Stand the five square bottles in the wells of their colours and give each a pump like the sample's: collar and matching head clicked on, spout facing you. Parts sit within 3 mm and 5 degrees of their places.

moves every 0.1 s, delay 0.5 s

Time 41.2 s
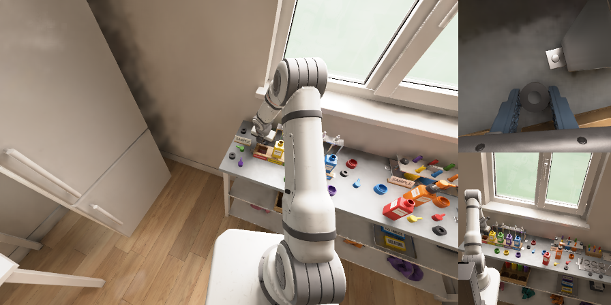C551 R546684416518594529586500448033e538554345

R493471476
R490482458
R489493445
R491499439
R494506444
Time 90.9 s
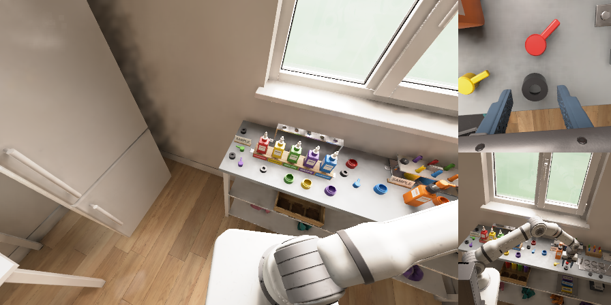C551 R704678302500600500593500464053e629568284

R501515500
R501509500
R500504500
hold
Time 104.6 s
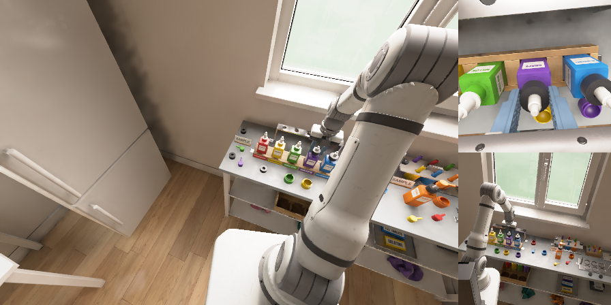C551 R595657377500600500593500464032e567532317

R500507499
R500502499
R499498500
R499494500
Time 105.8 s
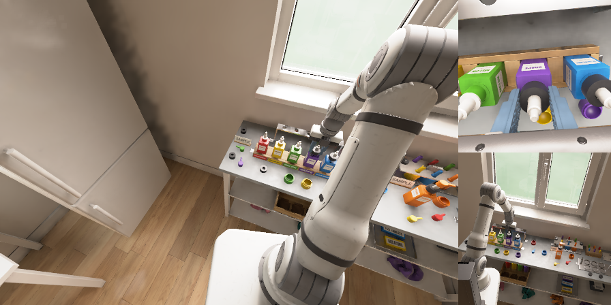C551 R595656377500600500593500464032e567532317

hold
hold
R500500500500500500522
hold
hold
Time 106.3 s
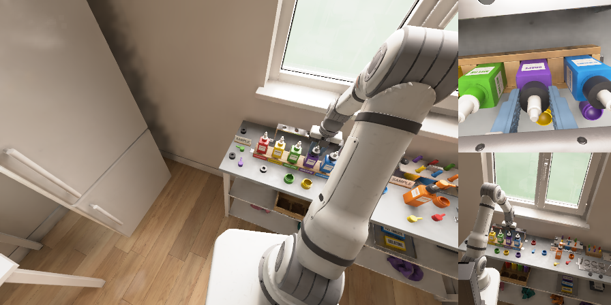C551 R595658377500600500593500464032e567533318

hold
hold
hold
R500494500
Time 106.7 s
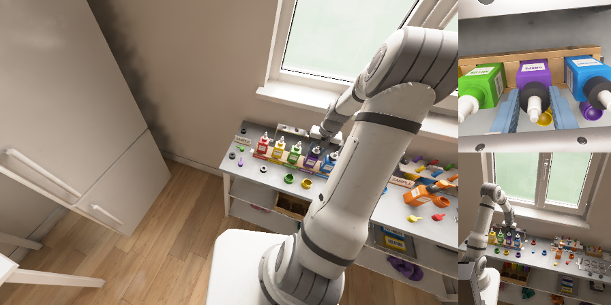C551 R595658377500600500593500464043e567533318

R500484500
R499473500
R498465499
R488468496
R471481490
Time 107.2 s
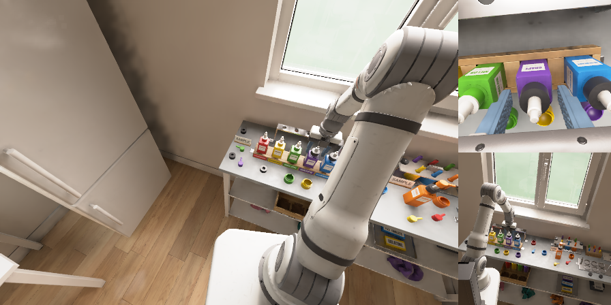C551 R595658377500600500593500464054e567533318

R456500488
R450519491
R450532495
R451537498
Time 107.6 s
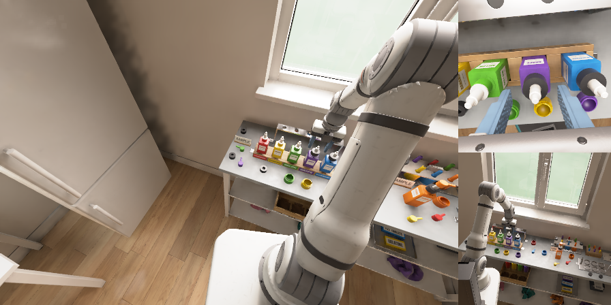C551 R595648377500600500593500464054e565529313

R451538499
R451538500
R453538500
R455538500
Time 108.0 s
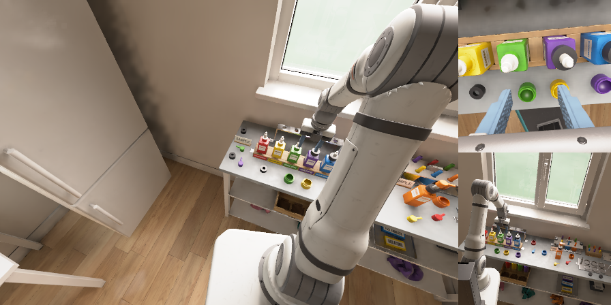C551 R576648373500600500593500464054e555525311

R462534500
R474527500
R486517500
R495507500
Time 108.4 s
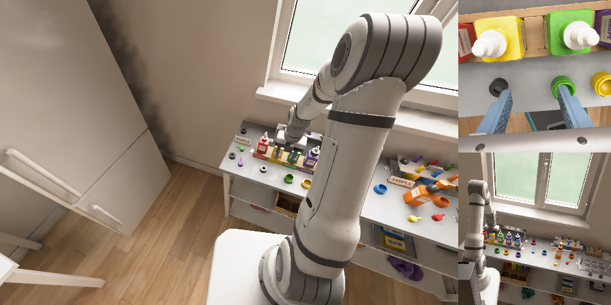C551 R558662373501600500593499464054e550529318

hold
hold
hold
hold
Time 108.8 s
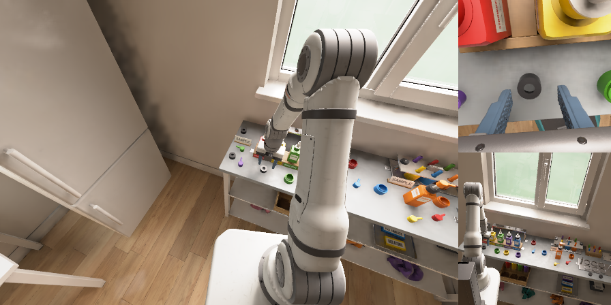C551 R543677373501600500593499464054e542536328

R500506499500500500491
R500512499
R500516499
R500515500
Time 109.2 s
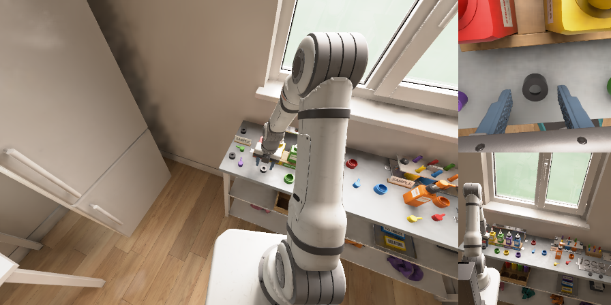C551 R541678373500600500593500464054e541538330

R500510500
hold
hold
hold
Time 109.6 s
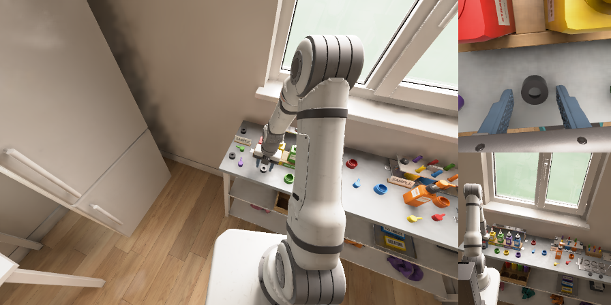C551 R541683372500600500593500464045e541540333

hold
hold
R500500500500500500460
R500500500500500500460
R500500500500500500460
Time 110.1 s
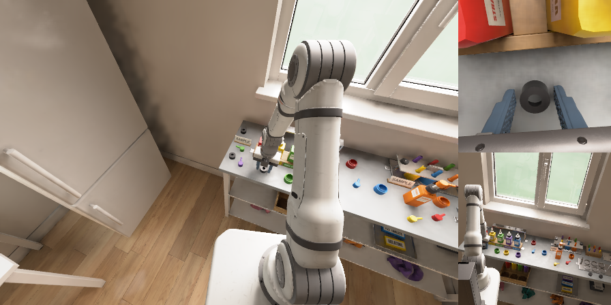C551 R541685373500600500593500464045e541542334

R500499500500500500464
hold
hold
R500495500
R501486500
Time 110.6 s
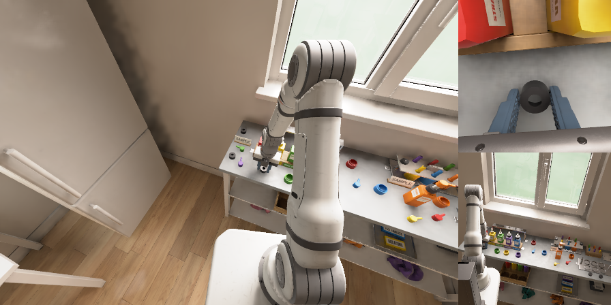C551 R541685373500600500593500464033e541542335

R504472502
R509459506
R513449510
R516446513
R517445514
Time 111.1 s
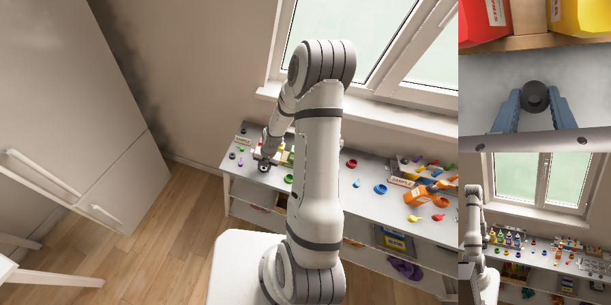C551 R541685373500600500593500464033e541541334

R519446516
R521453519
R522466524
R520483525
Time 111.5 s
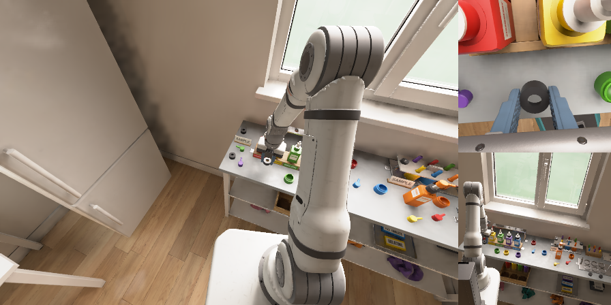C551 R545669375500600500593500464033e543533324

R516498522
R510505514
R505504507
R502501502
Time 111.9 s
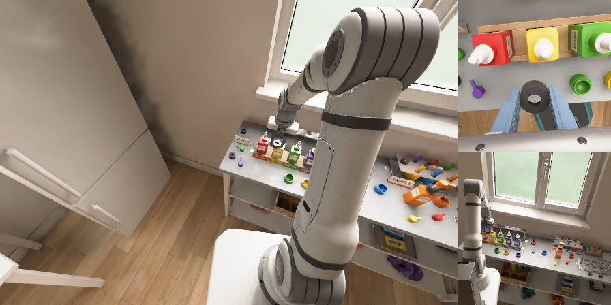C551 R553647382500600500593500464033e546526314

hold
hold
R500500500
hold
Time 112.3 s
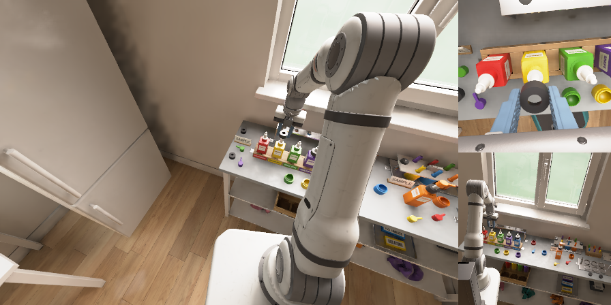C551 R559643390500600500593500464033e549528317

R500505500
R499513499
R499519499
R499522500
R500522499
R500520500
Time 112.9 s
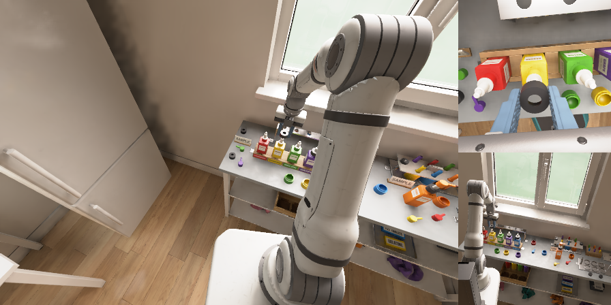C551 R560644391500600500593500464033e549529318

R500516500
R500514500
R500511500
R500513500
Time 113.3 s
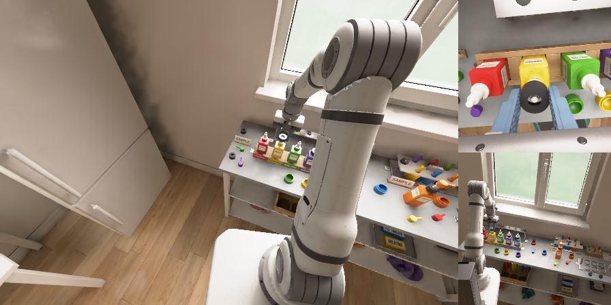C551 R560651391500600500593500464033e549531322

R500514500
hold
R500511499
R500505499
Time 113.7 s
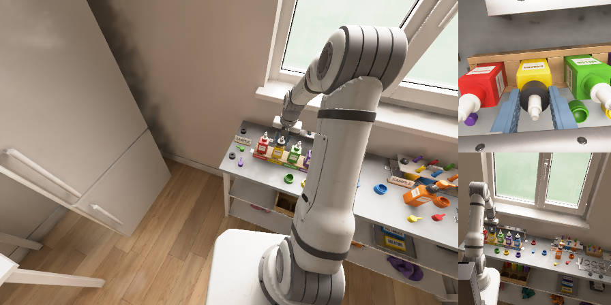C551 R560657391500600500593500464033e550534326

R500500500
R500496500
R500494500
hold
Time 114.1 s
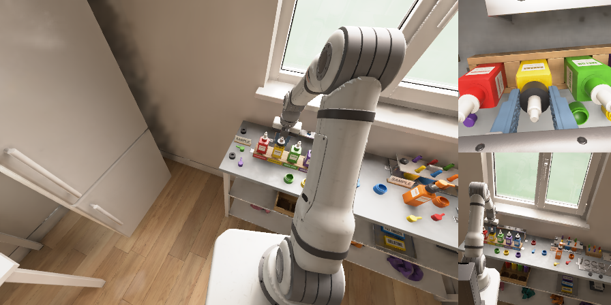C551 R560658392500600501593500464033e550534326

hold
hold
R500502500
R500505500
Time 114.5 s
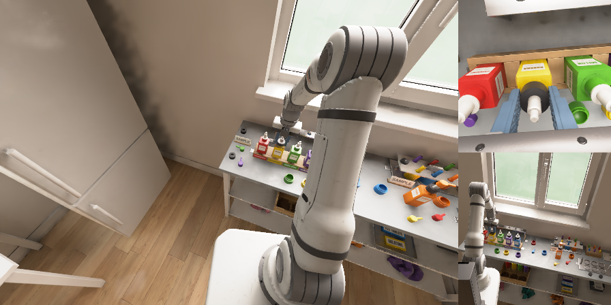C551 R560657391500600500593500464032e550534325

hold
R500502500
hold
hold
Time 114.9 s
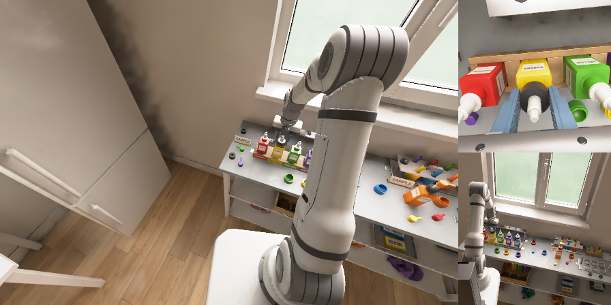C551 R560656391500600500593500464032e550534325

R500500500500500500522
hold
hold
hold
hold
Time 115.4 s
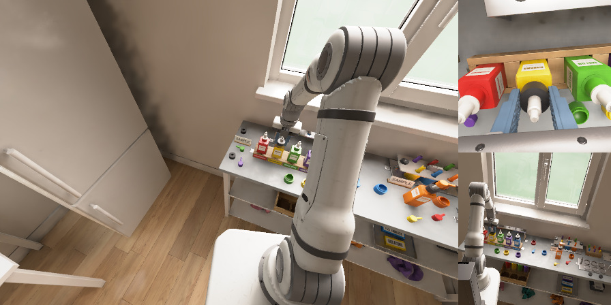C551 R560658391500600500593500464032e550534325

hold
R500494500
R500484500
R499472500
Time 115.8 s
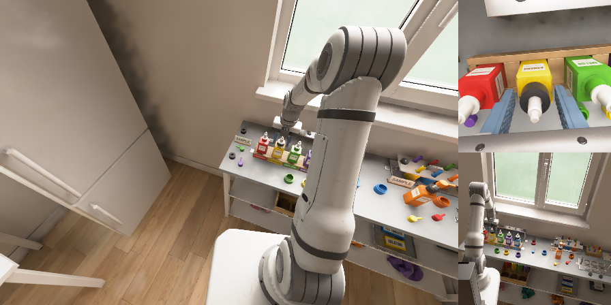C551 R560658391500600500593500464054e550534325

R498463499500499500500
R485467499500495500500
R465480497500490500500
R449499497500486500500
R444515497500484500500
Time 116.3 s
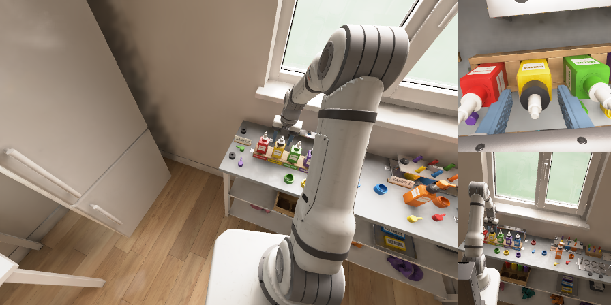C551 R560654391500600500593500464054e549532322

R445527499500483500500
R446534500500483501500
R448538501500483501500
R452540502500481500500
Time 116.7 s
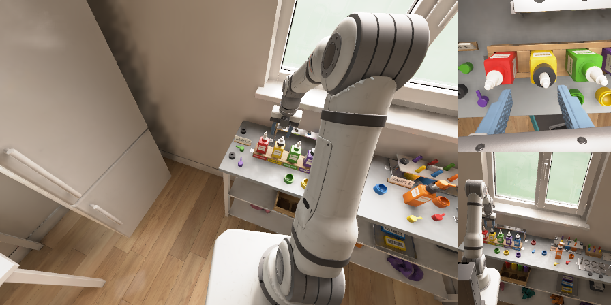C551 R553643391500600500596500470054e546528317

R455542504500480500500
R458543505500481501500
R466539504500484501500
R477530503500489501500
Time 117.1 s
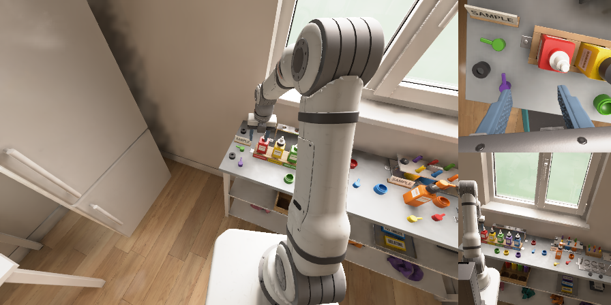C551 R530652390500600500600500494054e536531321

R487518502500494500500
R495508501
hold
hold
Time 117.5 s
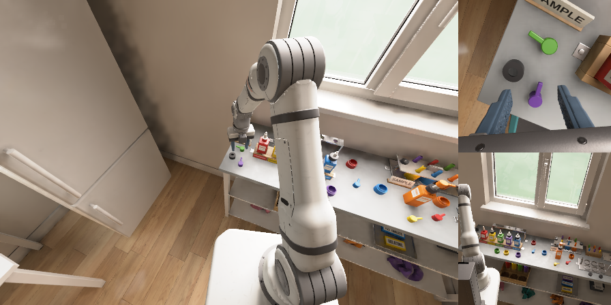C551 R509672391500600500597500524054e522544334

hold
hold
R500505500500500500491
R500512501
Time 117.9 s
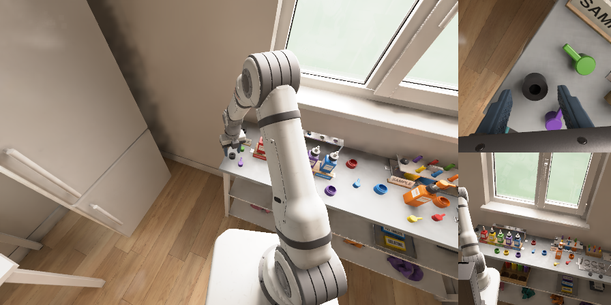C551 R504679392501600500595500532054e520548337

R500516501
R500515501
R500510500
hold
hold
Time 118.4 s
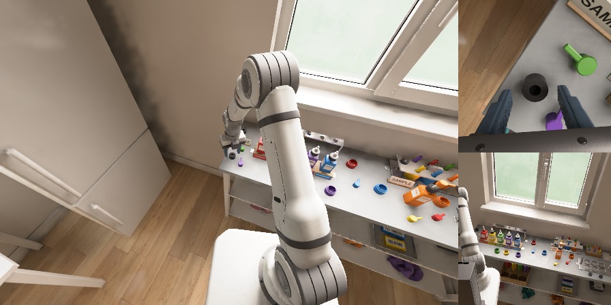C551 R504681393500600500595500532054e519549338

hold
hold
hold
R500499500500500500460
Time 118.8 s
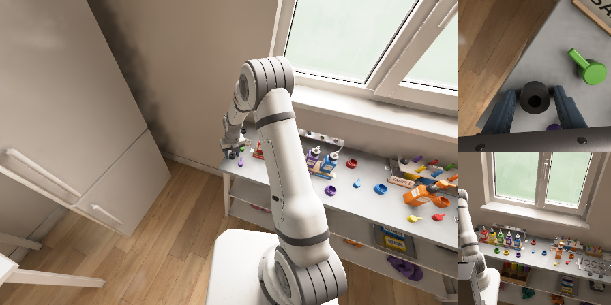C551 R504685393500600500595500532045e519552340

R500499500500500500460
R500500500500500500460
R500500499500500500464
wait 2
R501494500
R502484501500501500500
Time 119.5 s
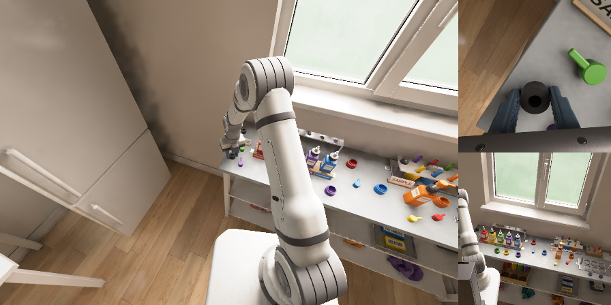C551 R504685393500600500595500532033e519552340

R509469502500505500500
R520456504500511500500
R530448506500516500500
R534446508500520500500
R536446508500521500500
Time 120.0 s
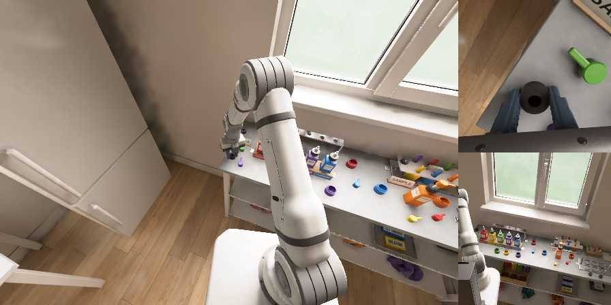C551 R504684393500600500595500532033e519550338

R538447508500522500500
R542455507500522500500
R545467505499522499500
R542483503499520499500
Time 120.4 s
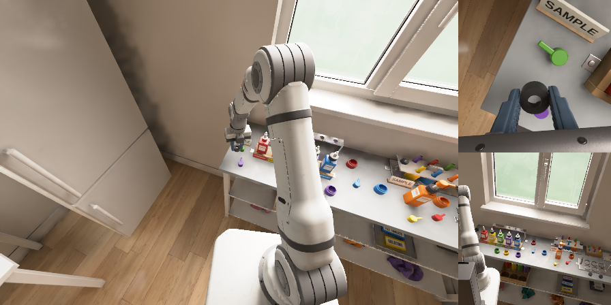C551 R513665395500600500599500515033e528539330

R533498501500516500500
R520506500500509500500
R510505500500504499500
R503502501
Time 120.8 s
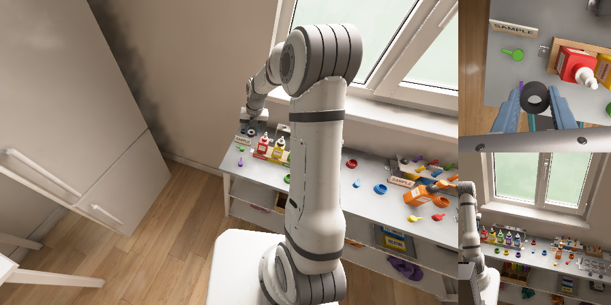C551 R527647398499600500599501487033e535533324

hold
hold
hold
R500507499
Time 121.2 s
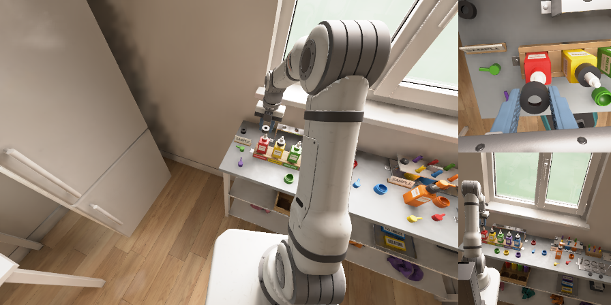C551 R541644398500600499593500464033e541532323

R500515499
R500522499
R500523500
R500521499
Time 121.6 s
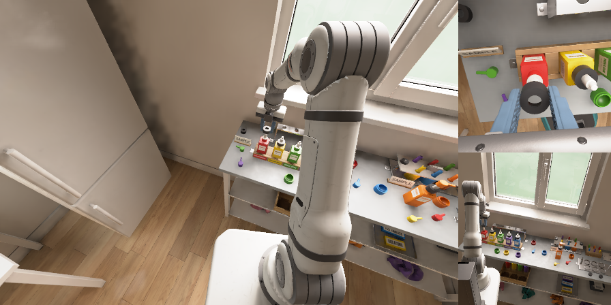C551 R542644398500600500593499464033e541532323

R500518499
R500515500
R500513500
R500511500
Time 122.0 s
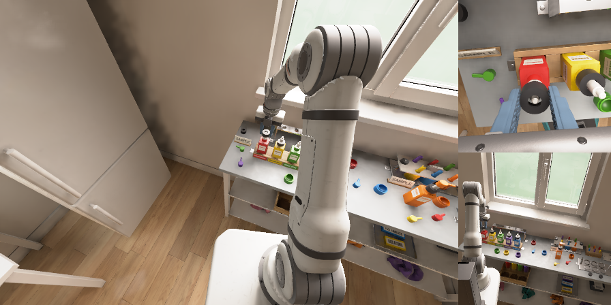C551 R542651398500600499593499464033e541534325

R500514499
hold
hold
R500508499
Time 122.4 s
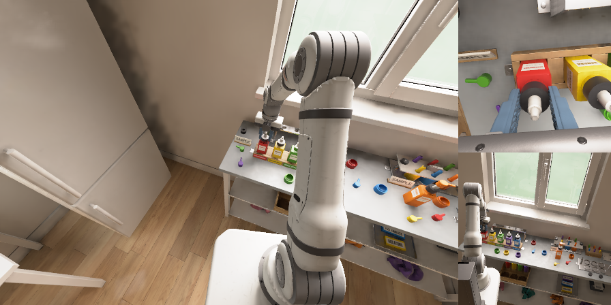C551 R542657399500600500593500464033e541537330

R500503499
R500498500
R500495500
R501494500
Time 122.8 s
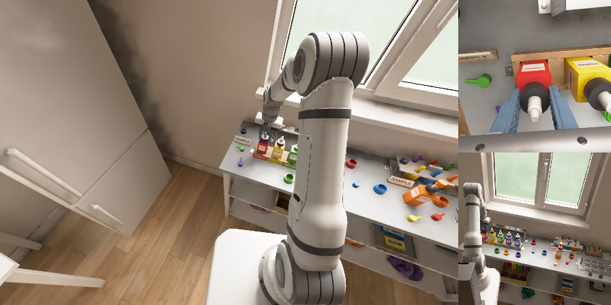C551 R542658399500600501593500464033e541537330

hold
hold
hold
R500503500
